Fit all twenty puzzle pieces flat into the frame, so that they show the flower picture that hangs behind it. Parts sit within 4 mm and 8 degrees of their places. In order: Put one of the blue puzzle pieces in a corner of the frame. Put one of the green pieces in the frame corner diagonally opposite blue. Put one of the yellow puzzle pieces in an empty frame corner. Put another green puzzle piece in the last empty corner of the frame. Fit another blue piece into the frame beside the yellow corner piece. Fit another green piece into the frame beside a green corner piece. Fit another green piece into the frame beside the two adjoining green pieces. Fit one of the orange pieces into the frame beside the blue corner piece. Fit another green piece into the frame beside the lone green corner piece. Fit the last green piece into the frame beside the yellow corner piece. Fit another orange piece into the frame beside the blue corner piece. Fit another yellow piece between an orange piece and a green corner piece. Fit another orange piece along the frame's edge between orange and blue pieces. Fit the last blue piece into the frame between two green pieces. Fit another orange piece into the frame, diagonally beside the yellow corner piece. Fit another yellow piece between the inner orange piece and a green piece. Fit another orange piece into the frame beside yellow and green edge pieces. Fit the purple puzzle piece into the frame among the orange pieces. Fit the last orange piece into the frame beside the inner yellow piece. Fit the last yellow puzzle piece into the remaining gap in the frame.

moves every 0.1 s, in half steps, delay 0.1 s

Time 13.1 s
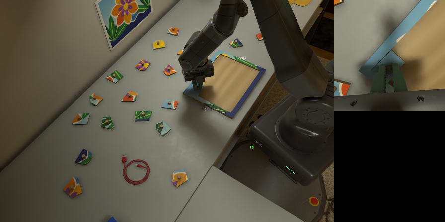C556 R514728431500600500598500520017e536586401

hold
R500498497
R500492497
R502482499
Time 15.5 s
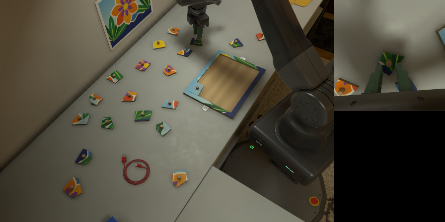C556 R518723503500600499541499409024e546604438

hold
hold
hold
hold
R499510498
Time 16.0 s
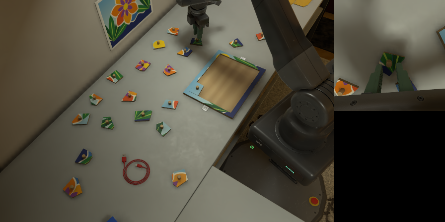C556 R518723502500600500542500409024e546604438

R499522498
R499528498
R500528497
R500524497
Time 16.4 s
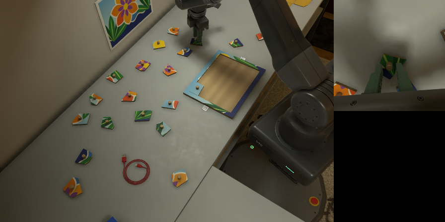C556 R518727503500600500542500409024e545606439

R500516497
hold
hold
R502502499503502500476
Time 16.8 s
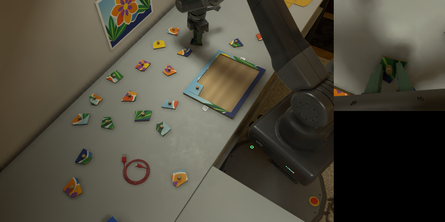C556 R518730502500600500542500409024e544608440

hold
R499500498500500500500
R499500498
hold
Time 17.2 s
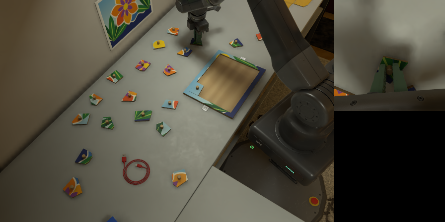C556 R518730503500600500541500409011e544608440

hold
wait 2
R500490497
R500478497
R502462496500498500500
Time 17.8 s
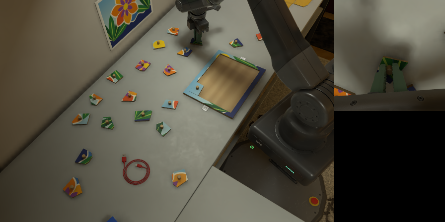C556 R518729503500600500541500409011e544608440

R505454494500492500500
R512456486500482500500
R521464478500468500500
R531480468500454500500
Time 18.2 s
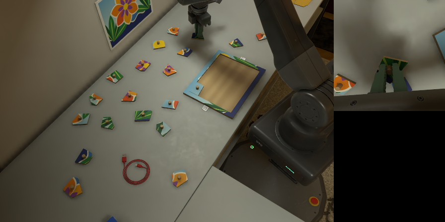C556 R520720501500600500550500413011e547602436

R538494461500444500500
R543500457500436500500
R544500456499434498500
R544502456500432497500
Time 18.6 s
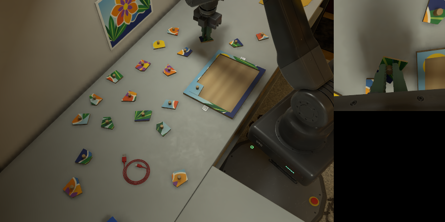C556 R528718493499600500582500442011e551595432

R544502456502432499500
R544502453500432500500
R546500454500432500500
R544500456500432500500
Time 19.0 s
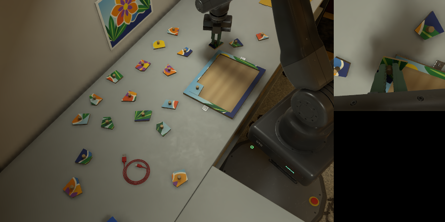C556 R537718483500600500599500489011e556589428

R544502456499432498500
R544502456499432498500
R544502453500432500500
R544502453500432500500
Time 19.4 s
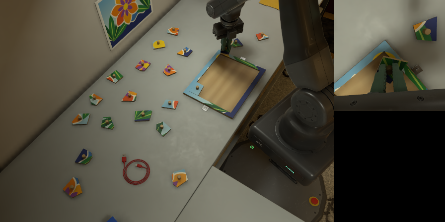C556 R547718474500600500592500538011e560584424

R544500456502432499500
R544500456502432499500
R546502454500432500500
R546502454499432498500
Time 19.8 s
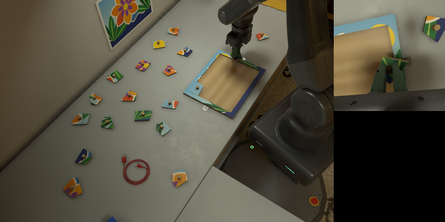C556 R557718465500600501562500578011e565580420

R544502456499432498500
R541502455500436500500
R539502459500440500500
R533506467502450499500
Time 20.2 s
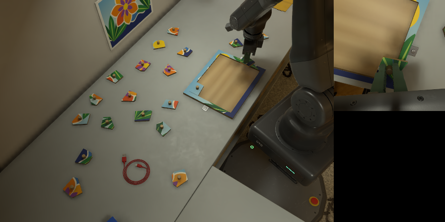C556 R566718456500600500518500598011e569577416

R523514474502462499500
R513522485500478500500
R507530492500490500500
R502530496500496500500
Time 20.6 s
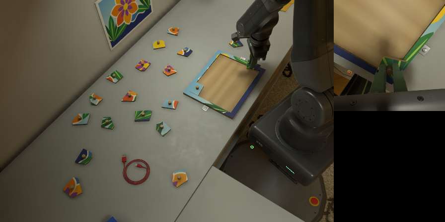C556 R570721452500600500494500600011e570577417

R500522497
R500512497
hold
hold
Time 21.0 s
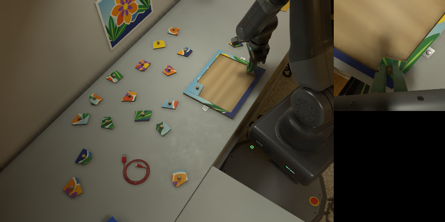C556 R571725451500600500493500600011e568580421

hold
R500504497
R500508497
R500512497
R499514498
R500512497
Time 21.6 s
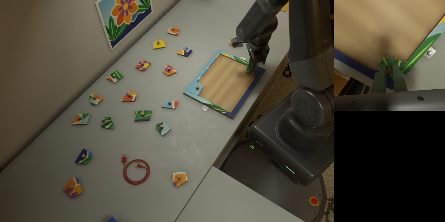C556 R571726451500600500493500600011e568581422

R502510499
R504508499
R502508499
R500506497
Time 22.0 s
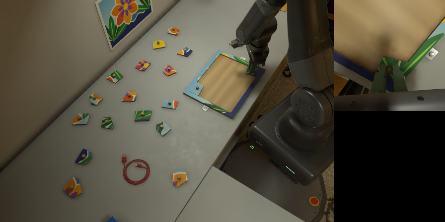C556 R571728451500600500493500600011e567582424

hold
hold
R500504497500500500513
hold
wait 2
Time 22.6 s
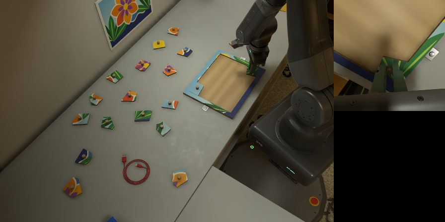C556 R571728451500600500493500600012e567582425

hold
hold
R500496497
R500486497
R497474500
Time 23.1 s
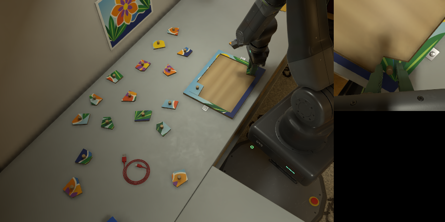C556 R571728451500600500493500600024e567582424

R494466502500502500500
R481466507500508500500
R462472517500516500500
R438482528500526500500
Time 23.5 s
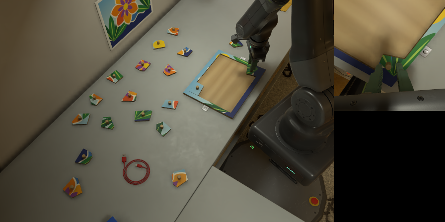C556 R569722452500600500496500600024e569578418

R418492541500536500500
R404500546500540500500
R398502548500544500500
R395502551500546500500
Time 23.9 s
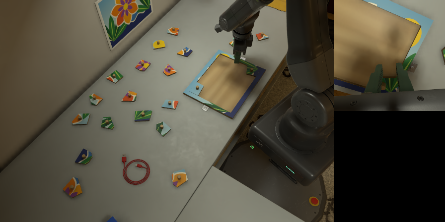C556 R553719461500600500520500598024e563580418

R395502551501546502500
R395502551501544502500
R395500551501544502500
R395500554501546502500
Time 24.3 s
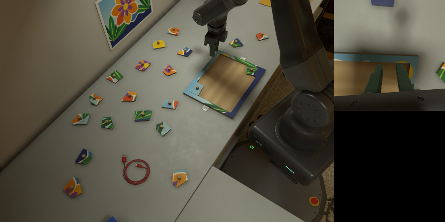C556 R530719472501600500551500586024e552587421

R395502551501546502500
R395502551500546500500
R395502551500546500500
R396500552501546502500
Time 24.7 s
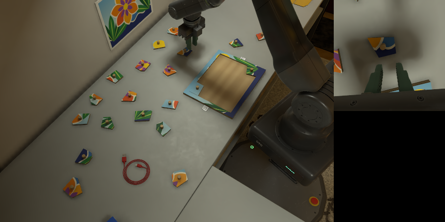C556 R508719483501600500577499564024e541597426

R396500552501544502500
R400502550501542502500
R407504544501540502500
R426508535501534502500
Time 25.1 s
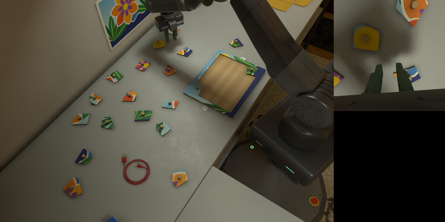C556 R485719495501600500593499536024e530611431

R447514526501524502500
R469516516501514502500
R485514507
R496510501
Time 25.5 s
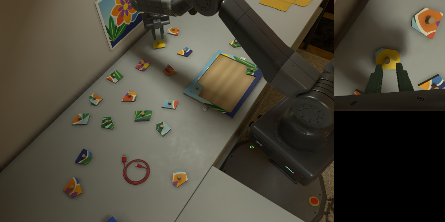C556 R473722501501600500599499517024e523624434

hold
R502502499
hold
hold
R502510499
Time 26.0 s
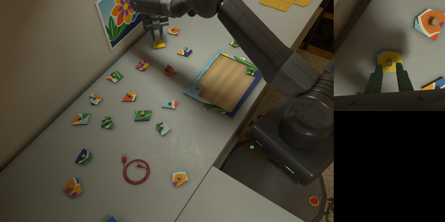C556 R472723502500600500599500517024e523625434

R502520499
R502528499498500501500
R502528499
R502524499
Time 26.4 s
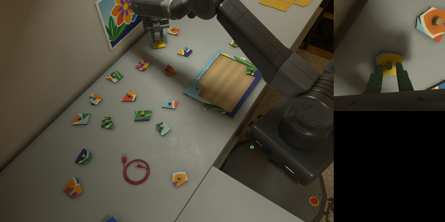C556 R472727502500600500599500517024e522627435

R499516498
hold
hold
R502500499500500500476
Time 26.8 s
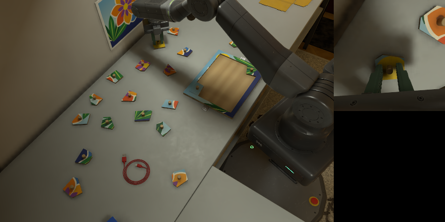C556 R472730502500600500599500517024e522629436

hold
hold
hold
hold
hold
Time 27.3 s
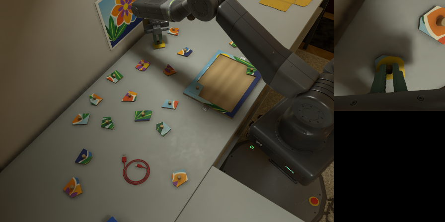C556 R472730502500600499599500517011e522629436

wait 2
R500490497
R503476498
R505462496502498499500
R509454495502494499500
R521456488500482500500
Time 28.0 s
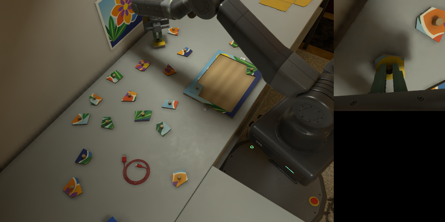C556 R473725502500600500599500517011e523626435

R535464483500468500500
R552480475500454500500
R564492471500442500500
R571500468500434500500
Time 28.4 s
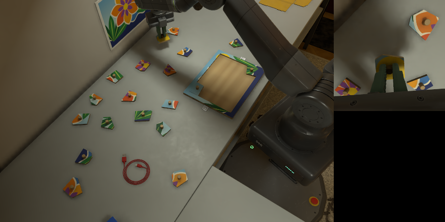C556 R479718498500600500592500539011e528615432

R574500465499432498500
R574500465499430498500
R574500465500430500500
R574502465500430500500
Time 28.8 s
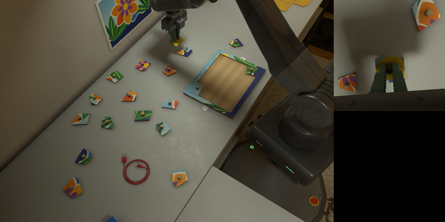C556 R495717491500600500562500578011e535604429

R574502465502430499500
R573502464502430499500
R576500464499430498500
R574500465499430498500
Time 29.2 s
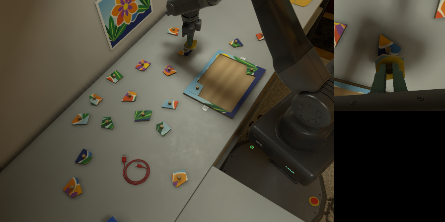C556 R511718484500600500515500599011e543595426

R574502465500430500500
R574502465502430499500
R573502464502430499500
R570500466500434500500
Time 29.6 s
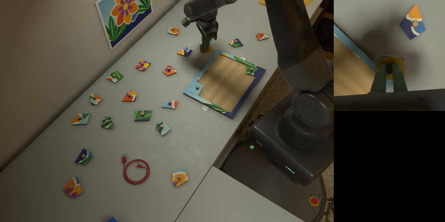C556 R527718477500600500464500593011e551588423

R567502469500438500500
R553506474499448498500
R540512479500462497500
R523524487502478499500
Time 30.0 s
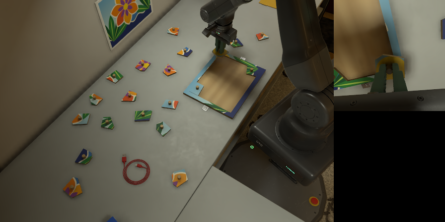C556 R540718471500600500427500568011e557584421

R512530493500488500500
R505530496
R502522499
R499512498
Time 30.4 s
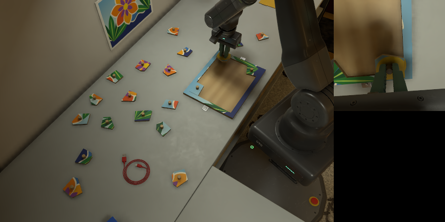C556 R544723469500600500420500559011e557586424

hold
hold
hold
R500504497
R502508499
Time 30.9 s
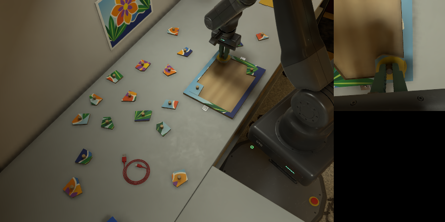C556 R544725469500600500420500560011e556587424

R500512500
R500512500
R500512500
R500510500
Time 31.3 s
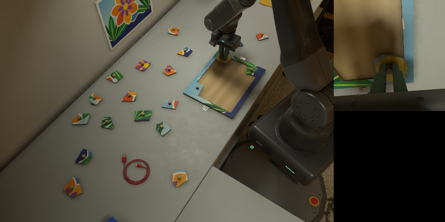C556 R544727469500600500420500560011e555588426

R498508501
R500506500
R502506499
R500504497
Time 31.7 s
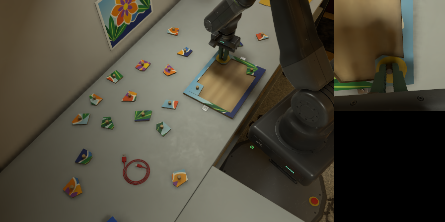C556 R544728470500600500420500560011e554589427

hold
hold
R500502497500500500513
hold
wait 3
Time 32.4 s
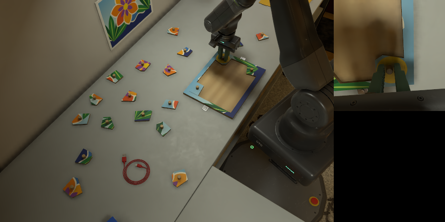C556 R544728470500600500420500560024e554589427

hold
R499496498
R499488498501500502500
R498476497501502502500
R494466492
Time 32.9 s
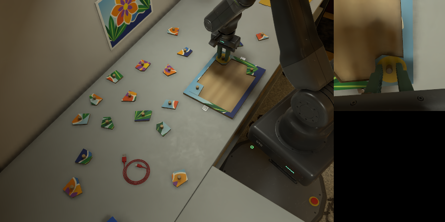C556 R543727470500600500420500560024e555588426

R481464482500508500500
R463472465500518500500
R441482450500528500500
R420494436500534500500
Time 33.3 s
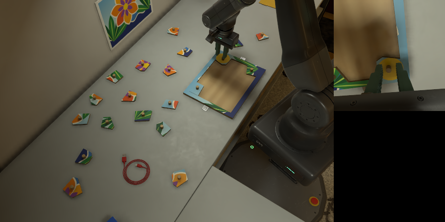C556 R539720466500600500424499565024e556584420

R407500425500540500500
R402502419500542500500
R401502418500544500500
R401502418498544501500
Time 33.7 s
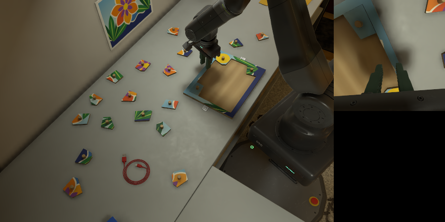C556 R520719451500600501445500584024e546583409

R399502419500544503500
R401502418500544503500
R401502418498546501500
R402500419498546501500
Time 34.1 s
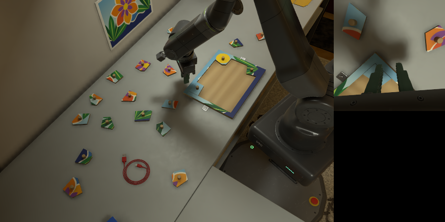C556 R499719434500600501475499597024e536585397

R400500420498544501500
R400502420498544501500
R404502422498542501500
R412504426498540501500
